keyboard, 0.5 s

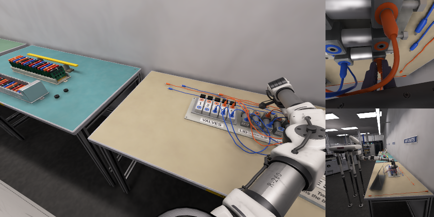R 623 524 481, 63 77 -9, 14 0 99, 11. Base. Camera 593, 0 69 73, 100 0 0

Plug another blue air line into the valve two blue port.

> a13 r26 j1 z10
